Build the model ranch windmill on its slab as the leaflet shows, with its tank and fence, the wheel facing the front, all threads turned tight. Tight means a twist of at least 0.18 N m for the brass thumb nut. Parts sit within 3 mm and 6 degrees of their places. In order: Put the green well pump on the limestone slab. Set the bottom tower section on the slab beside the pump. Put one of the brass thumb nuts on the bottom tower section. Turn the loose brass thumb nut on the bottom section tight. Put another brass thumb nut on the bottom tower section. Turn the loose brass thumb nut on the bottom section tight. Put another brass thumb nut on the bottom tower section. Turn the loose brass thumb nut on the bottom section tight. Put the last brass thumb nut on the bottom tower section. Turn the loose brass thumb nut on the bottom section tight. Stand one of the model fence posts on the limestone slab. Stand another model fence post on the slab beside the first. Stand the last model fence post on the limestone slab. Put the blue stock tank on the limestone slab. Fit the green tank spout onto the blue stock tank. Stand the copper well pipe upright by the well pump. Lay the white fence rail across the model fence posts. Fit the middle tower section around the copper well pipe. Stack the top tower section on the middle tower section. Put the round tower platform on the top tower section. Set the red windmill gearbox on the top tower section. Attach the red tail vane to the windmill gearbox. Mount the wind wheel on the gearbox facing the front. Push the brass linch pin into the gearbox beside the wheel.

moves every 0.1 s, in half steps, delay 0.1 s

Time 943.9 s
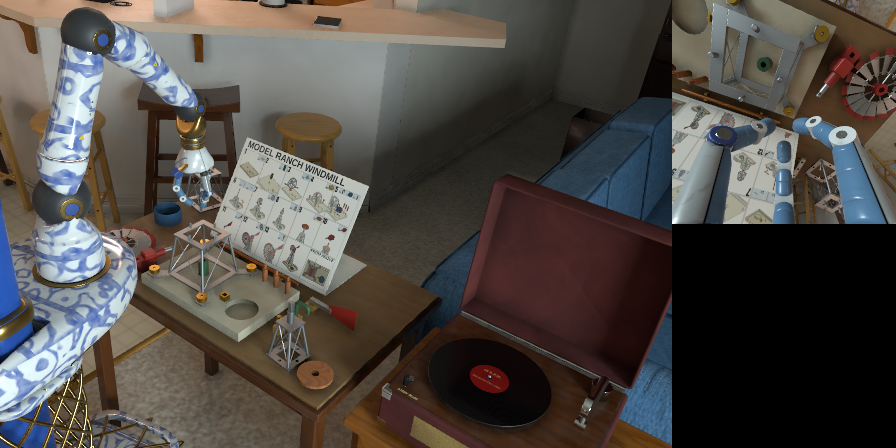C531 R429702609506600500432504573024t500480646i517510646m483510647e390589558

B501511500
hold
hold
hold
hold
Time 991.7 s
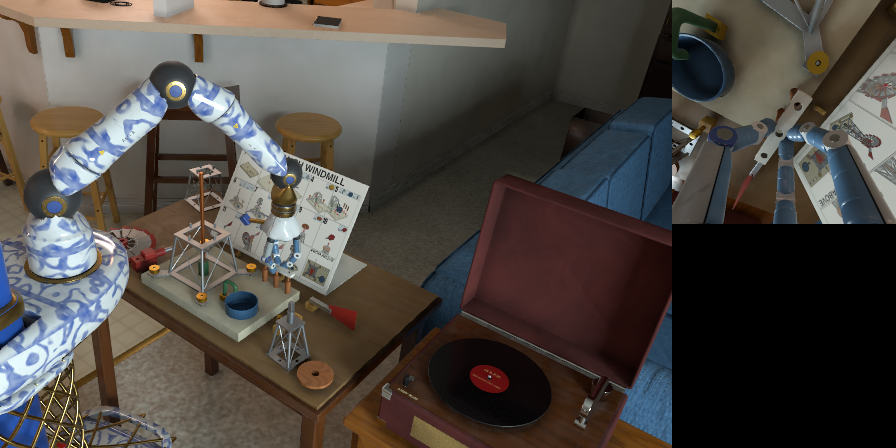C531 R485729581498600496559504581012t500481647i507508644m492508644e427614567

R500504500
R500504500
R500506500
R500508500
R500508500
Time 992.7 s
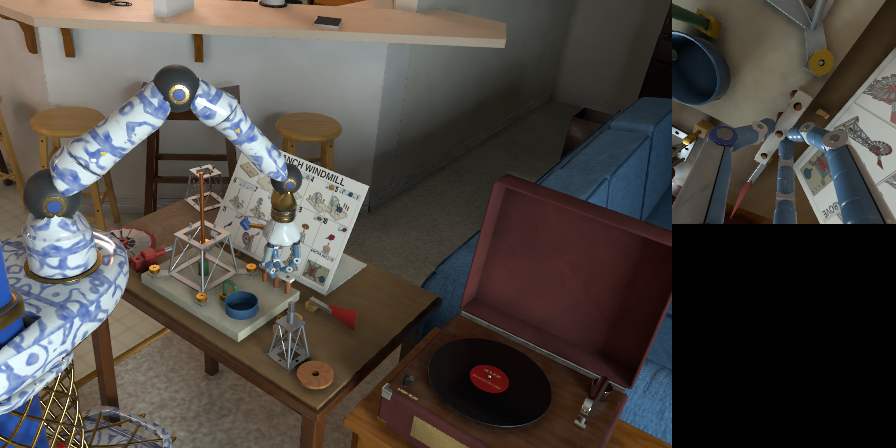C531 R485733581497600496559505580012t500481647i507508644m492508644e429616568

hold
hold
Rt500505498i499497499m501497499
Rt500501500i499500500m500500501
Rt500499500i501501500m499501500
Rt500499500i502501500m498501500
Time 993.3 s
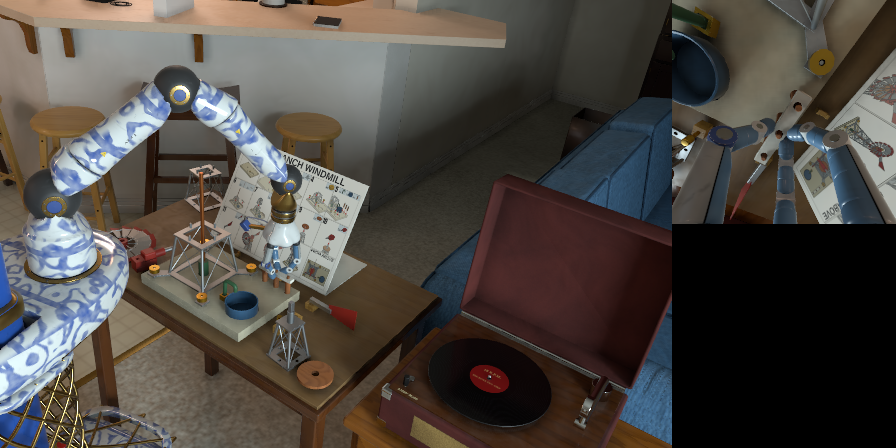C531 R485733581497600496559505580013t500480647i508509644m492508644e429616568

Rt500498500i503501500
Rt500497499i503501500m497501500
Rt500491499i511505501m489504501
Rt500487499i517507502m483507502
Rt500484500i521509502m479510502
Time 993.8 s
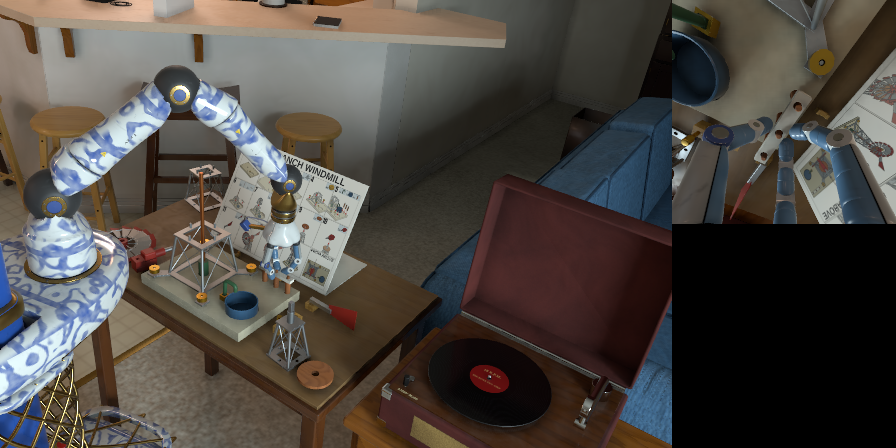C531 R485733581497600496559505580026t500473646i514512644m485511644e429616568

Rt500483501i521510502m479510502
Rt500482500i520510501m481510501
Rt500483500i518509500m483509500
Rt500490500
Rm493504500
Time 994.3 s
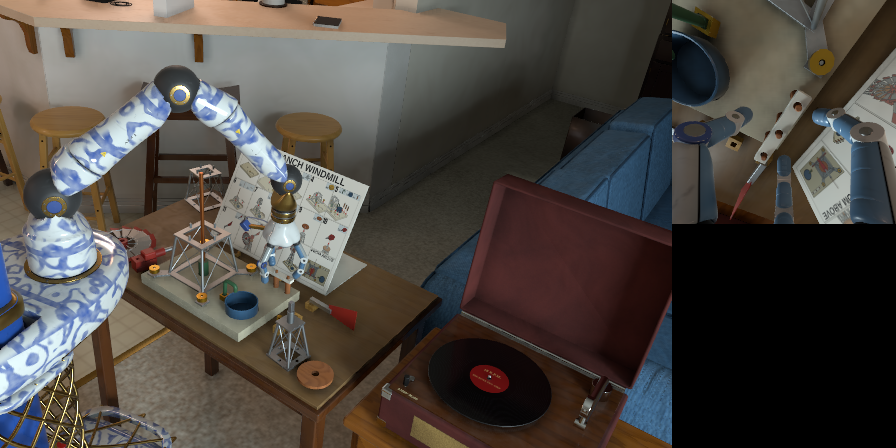C531 R485733581497600496559505580086t500447647i543525647m457525647e429616568

hold
hold
hold
hold
R498486501
R499464503
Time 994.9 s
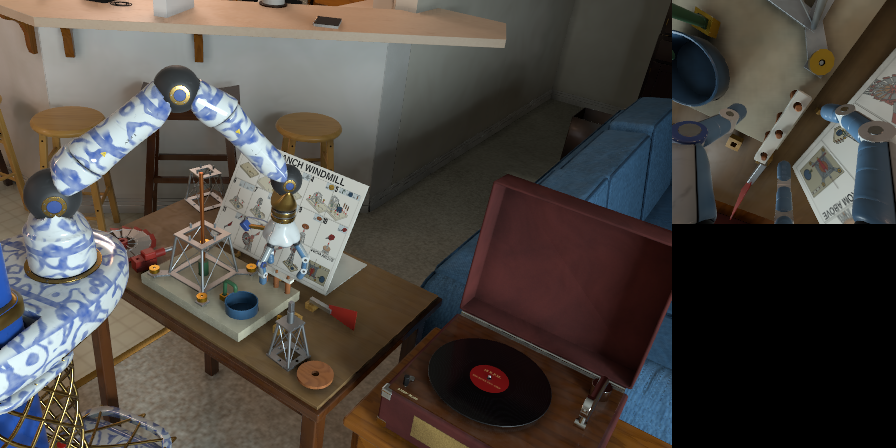C531 R485732581497600496559505580094t500445647i547527646m453527647e428616567

R494444513
R482432528500504500500
R467432546500506500500
R455434561502506499500
R447444570
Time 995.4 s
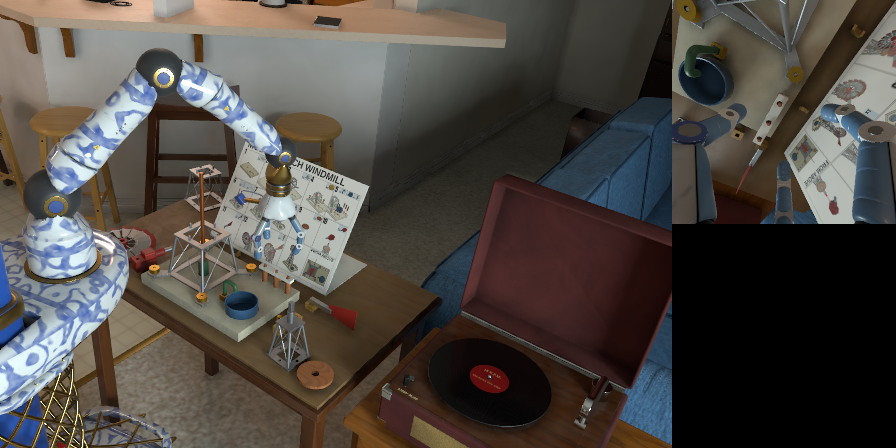C531 R479715591498600497562503578094t500445647i547527646m453527647e418606569

R443452575500504500500
R441458576500506500500
R438464578
R436468579501504502500
R437472581501504502500
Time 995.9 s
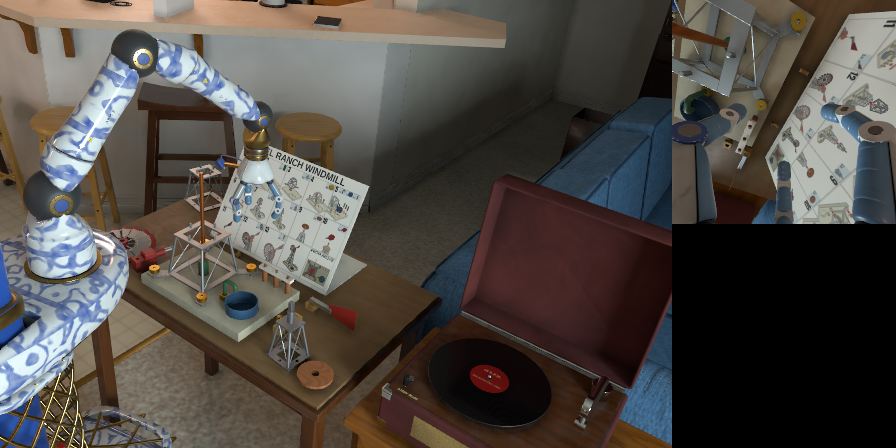C531 R463704612499600498565502576094t500445647i547527646m453527647e406601574

R437476581500504500500
R436480582502504499500
R436484582503504501500
R438488583503504501500
R439490585500506500500
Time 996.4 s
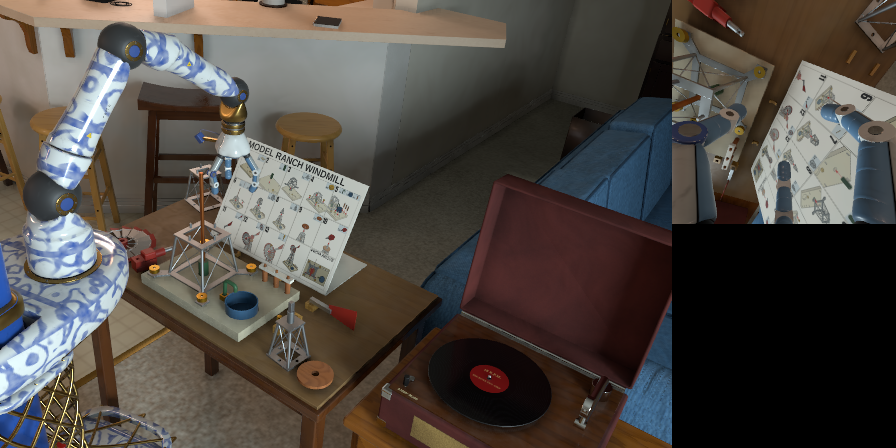C531 R446699635499600499568501573094t500445647i547527646m453527647e398601582

R440492586500506500500
R442496588502504499500
R444498589502504499500
R445502590503504501500
R450506594503504501500
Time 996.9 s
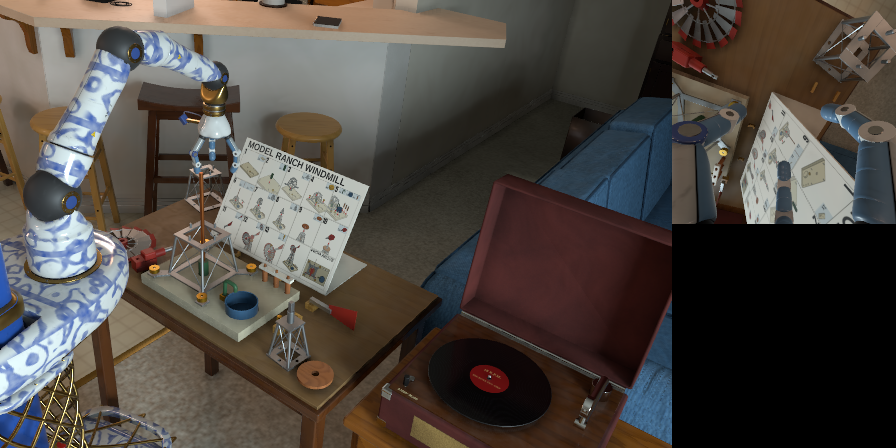C531 R431698659500600499572501570094t500445647i547527646m453527647e394607594

R457508595502506499500
R461514597503506498500
R467524598503506498500
R474534591
R485546578502504499500
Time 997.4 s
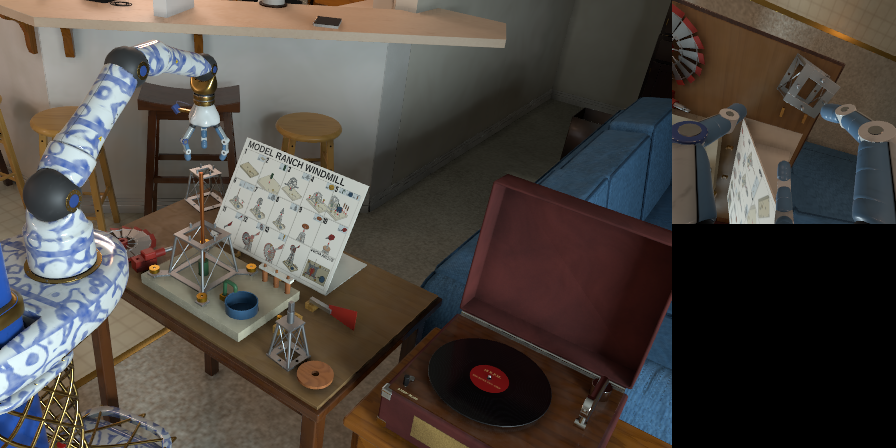C531 R421703685501600499575500566094t500445647i547527646m453527647e392626611

R494554558504506500500
R500554535
R502544515
R503530505502500499500
hold
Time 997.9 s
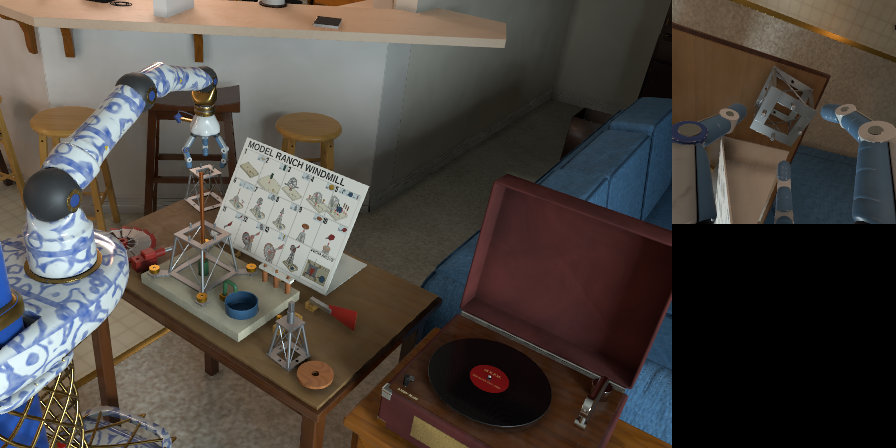C531 R421715694501600501577499564094t500445647i547527646m453527647e393639618

hold
R500498500
hold
hold
hold
R502516499
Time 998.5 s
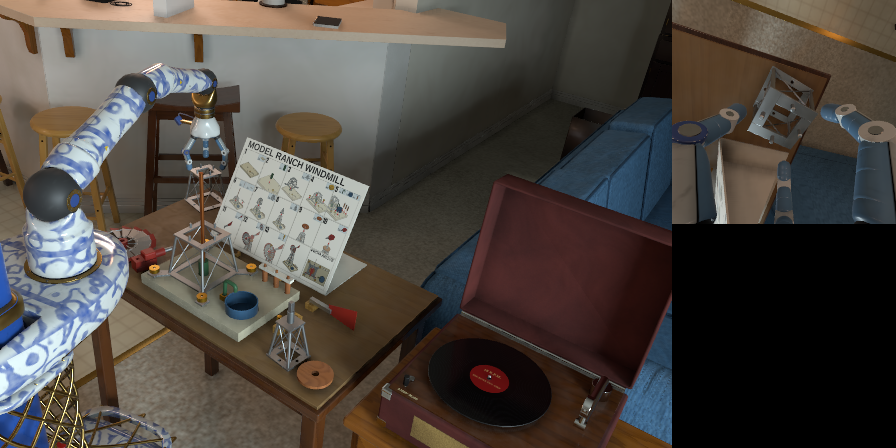C531 R421715694501600501577498564094t500445647i547527646m453527647e393639618

R501534497
R501536497
R499528498
R500516500
hold
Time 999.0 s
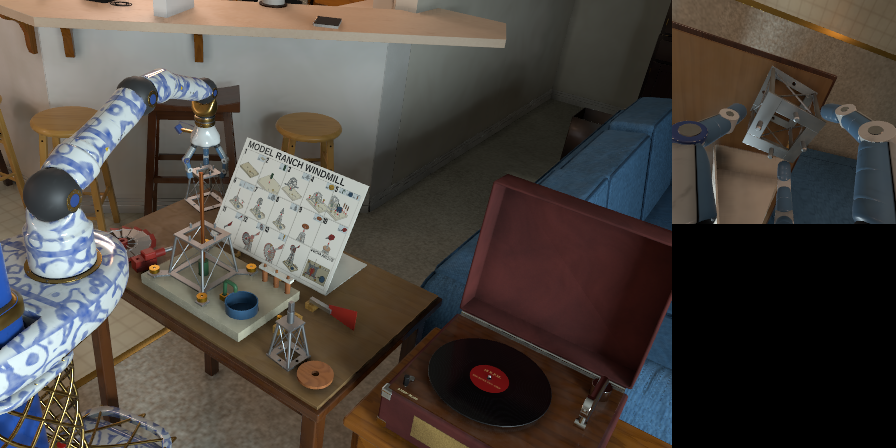C531 R421723694501600501577499564094t500445647i547527646m453527647e393642619

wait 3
Rt500503500i497499500m502499500
Rt500505500i495497500m504497500
hold
Rt500504500i495497500m504497500
Rt500504500i495497500m504498500
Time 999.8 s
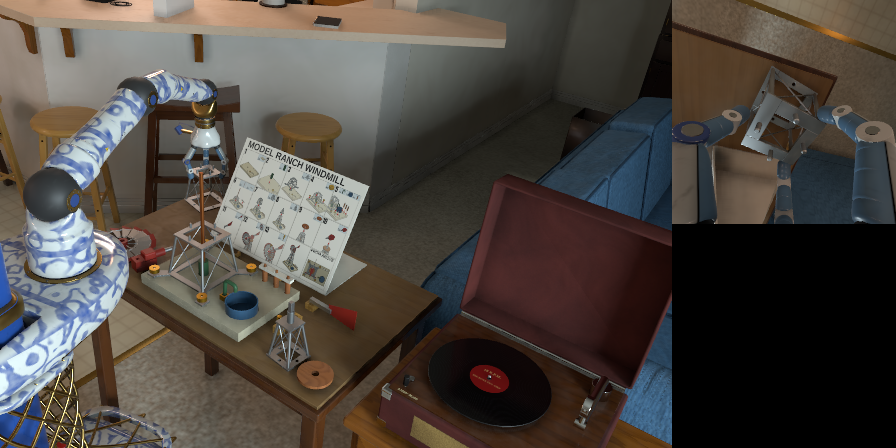C531 R421723694501600501577498564085t500450647i543525646m456525647e393642619

Rt500504500i499500500m504498500
Rt500505500m500501500
Rt500505500i500501500
Rt500505500
Rt500502499i497498500m503498500
Rt500506499i491494499m510494499
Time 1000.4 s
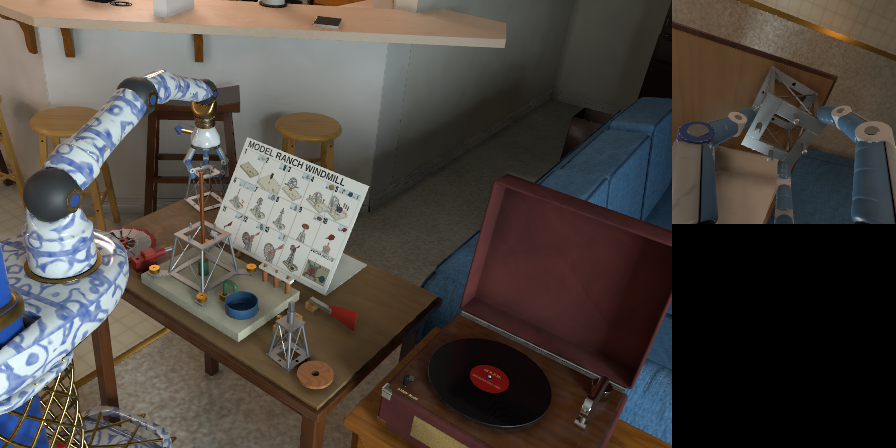C531 R421723694501600501577498564081t500456647i543525646m457525647e393642619

Rt500509498i485491498m516491498
Rt500511498i484492498m516491497
hold
Rm515493497
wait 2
R501474497
R500448493500498500500
